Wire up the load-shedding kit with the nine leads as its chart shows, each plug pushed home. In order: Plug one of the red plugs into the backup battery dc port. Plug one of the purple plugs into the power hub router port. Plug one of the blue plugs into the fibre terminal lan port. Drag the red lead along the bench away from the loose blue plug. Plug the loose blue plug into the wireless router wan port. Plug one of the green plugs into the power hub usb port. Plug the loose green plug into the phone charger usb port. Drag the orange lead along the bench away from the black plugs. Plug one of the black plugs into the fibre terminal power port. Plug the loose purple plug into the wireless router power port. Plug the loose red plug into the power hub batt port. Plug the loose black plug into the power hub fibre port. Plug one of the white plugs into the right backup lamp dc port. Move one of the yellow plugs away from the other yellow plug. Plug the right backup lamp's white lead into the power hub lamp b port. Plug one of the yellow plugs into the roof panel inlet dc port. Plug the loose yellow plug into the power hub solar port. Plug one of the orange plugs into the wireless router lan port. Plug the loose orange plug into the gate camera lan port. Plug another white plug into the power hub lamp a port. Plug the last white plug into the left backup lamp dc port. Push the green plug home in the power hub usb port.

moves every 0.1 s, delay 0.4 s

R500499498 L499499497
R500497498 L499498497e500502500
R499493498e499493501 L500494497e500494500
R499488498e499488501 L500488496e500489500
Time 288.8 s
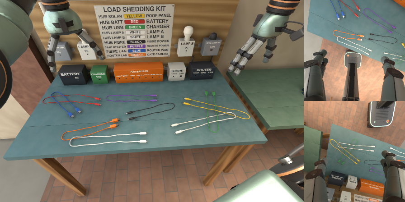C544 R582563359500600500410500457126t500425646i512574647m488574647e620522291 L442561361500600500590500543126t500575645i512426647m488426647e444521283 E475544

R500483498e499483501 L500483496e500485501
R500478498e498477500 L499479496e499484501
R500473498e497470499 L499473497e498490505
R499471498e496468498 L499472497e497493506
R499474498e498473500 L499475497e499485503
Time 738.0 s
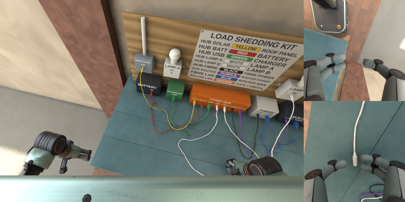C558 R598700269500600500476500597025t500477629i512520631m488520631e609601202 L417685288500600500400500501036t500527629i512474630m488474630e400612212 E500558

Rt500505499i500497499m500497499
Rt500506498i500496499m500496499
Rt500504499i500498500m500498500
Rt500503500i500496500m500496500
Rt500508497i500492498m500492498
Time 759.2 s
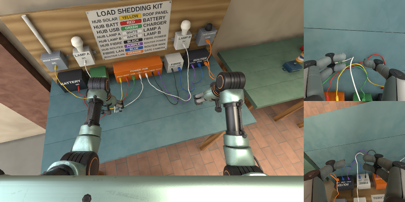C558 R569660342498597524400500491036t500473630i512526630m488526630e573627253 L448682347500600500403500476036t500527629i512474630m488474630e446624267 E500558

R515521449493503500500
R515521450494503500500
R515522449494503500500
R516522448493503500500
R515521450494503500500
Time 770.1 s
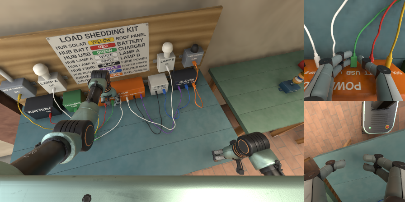C558 R586685286500600500400500501036t500473630i512526630m488526630e601612209 L443692366500600500402500481012t500514646i512488647m488483647e442612289 E500558

Lt500481491i500513494m500514495
Lt500479489i500515493m500516494
Lt500476487i500518491m500518492
Lm500518493
hold
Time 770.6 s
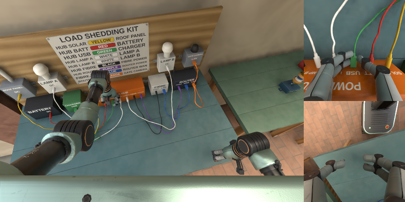C558 R586685286500600500400500501036t500473630i512526630m488526630e602612209 L443692366500600500402500481008t500513645i512490646m488485646e442612289 E500558

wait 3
L500499500
hold
hold
L500499501500497500500t500472484i500521489m500522490
L500498503500495500500t500477488i500517492m500518493
L499498505t500474485i500520490m500520491
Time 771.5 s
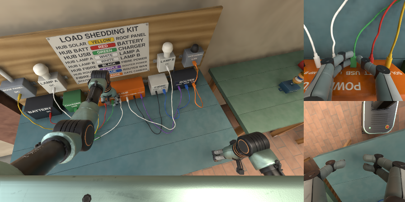C558 R586685286500600500400500501036t500473630i512526630m488526630e602612210 L443692367500600500402500481008t500512645i512490646m488485646e442612290 E500558

L498498507t500471483i500522489m500523490
L497497510t500469480i500525487m500525488
L496497512
L496497513
L496497514
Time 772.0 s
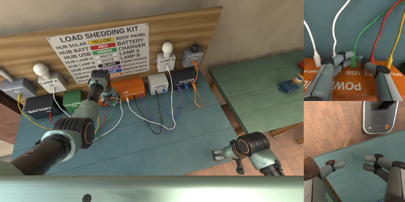C558 R586685287500600500400500500036t500473630i512526630m488526630e601612210 L443693367500600499403500477007t500512645i512490646m488485646e442610292 E500558

L496497515
L495496515
L495496515
hold
hold
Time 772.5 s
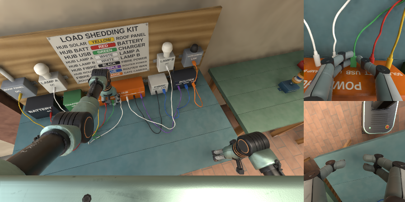C558 R586685287500600500400500500036t500473630i512526630m488526630e601612212 L443693369501600498403500477007t500512645i512490646m488485646e441608297 E500558

L497497510
L498498505
L499499501
L499499498
L500499498
hold
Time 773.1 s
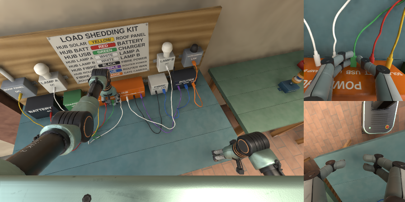C558 R586685287500600500400500501036t500473630i512526630m488526630e601612211 L443692369500600499403500477007t500512645i512490646m488485646e442610294 E500558

hold
L499499500i500524487
Lt500478488i500516492m500517493
Lt500497497i500500498m500503498
L499498500t500511500i500488500m500493500
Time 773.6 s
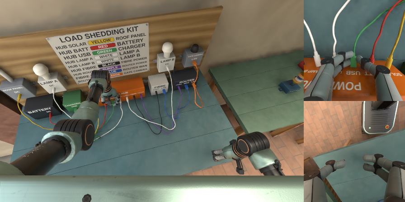C558 R586685286500600500400500501036t500473630i512526630m488526630e602612210 L443692367500600500403500477007t500512645i512490646m488485646e442612290 E500558

L499492499t500513501i500487501m500492501
L500485496t500513502i500487502m500492501
L502482488t500505501i500494501m500496501
L505482480i500499500m500499500
L507484471t500499500
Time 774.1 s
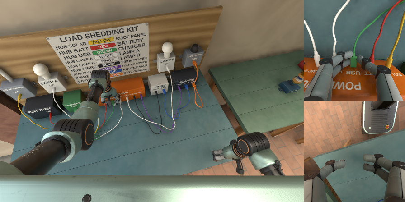C558 R586685286500600500400500501036t500473630i512526630m488526630e602612210 L443692367500600500403500477017t500517644i512484646m488482646e442612290 E500558

L508486465
L507490466
L506493474
L503496486
L500498495
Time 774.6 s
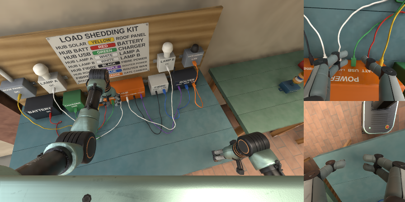C558 R586685286500600500400500501036t500473630i512526630m488526630e602612209 L445683358500600501403500477031t500525646i512476647m488477647e444621276 E500558

hold
L499500499
hold
hold
hold
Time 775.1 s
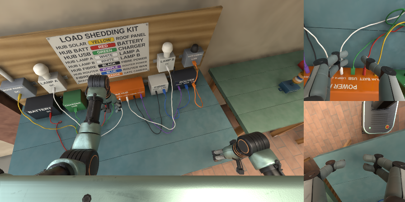C558 R586685286500600500400500500036t500473630i512526630m488526630e601612210 L447681349500600500403500477031t500524646i512476647m488477647e446624269 E500558

hold
Lt500507502i500493502m500493502
Lt500523505i500477504m500477504
Lt500538503i500465503m500465503
Lt500541498i500459498m500459498
Lt500528495i500470495m500470495
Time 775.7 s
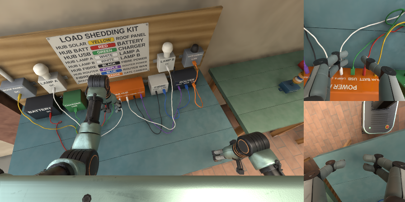C558 R586685286500600500400500501036t500473630i512526630m488526630e601612210 L447681349500600500403500477031t500525646i512476647m488476647e446624269 E500558

Lt500515495i500484496m500484496
hold
hold
L500487494t500501500
L501473488
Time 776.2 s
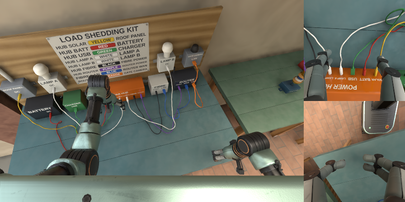C558 R586685286500600500400500501036t500473630i512526630m488526630e601612210 L447681349500600500403500477126t500572647i512429648m488429648e446624269 E500558

L501462480504500496500t500499500
L501458471508500492500t500499500
L500460462509500491500
L500466456508500491500
L501471452507501492500
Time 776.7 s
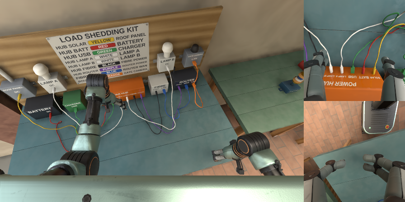C558 R586685286500600500400500501036t500473630i512526630m488526630e602612209 L448674346501600501403501477126t500576645i512426647m488426647e446625264 E500558

L502476452506501494500
L502481460505501495500
L502486469503501496500
L501493484
L500498495
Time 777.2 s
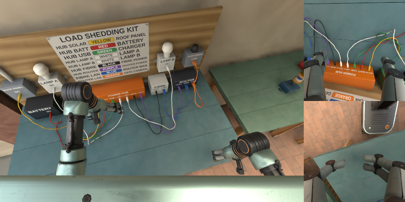C558 R586685287500600500400500500036t500473630i512526630m488526630e602612210 L449655326515598516404518479126t500575645i512426647m488426647e437629241 E500558

L500500500500500500500
hold
hold
hold
hold
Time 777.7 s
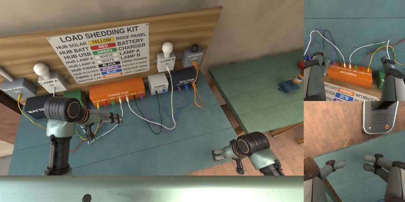C558 R586685287500600500400500501036t500473630i512526630m488526630e602612210 L449651315519596520405523480126t500575645i512426647m488426647e432629233 E500558

hold
hold
hold
hold
hold
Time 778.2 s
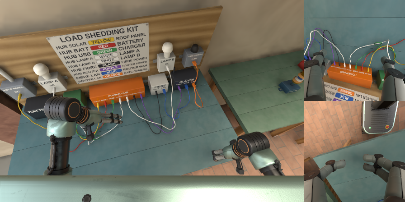C558 R586685287500600500400500501036t500473630i512526630m488526630e602612210 L449651316519596520405523480126t500575645i512426647m488426647e432629232 E500558

hold
hold
hold
hold
hold
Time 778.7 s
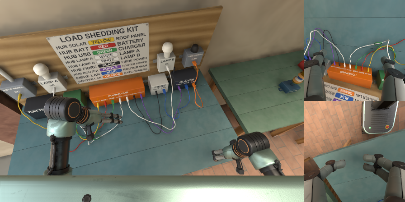C558 R586685287500600500400500501036t500473630i512526630m488526630e601612210 L449651316519596520405523480126t500575645i512426647m488426647e432629232 E500558

hold
hold
hold
hold
hold
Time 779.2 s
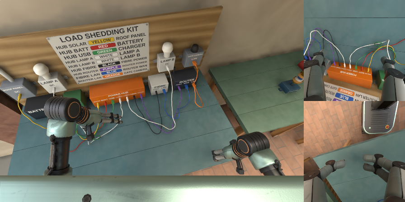C558 R586685287500600500400500501036t500473630i512526630m488526630e601612210 L449651316519596520405523480126t500575645i512426647m488426647e432629232 E500558

done
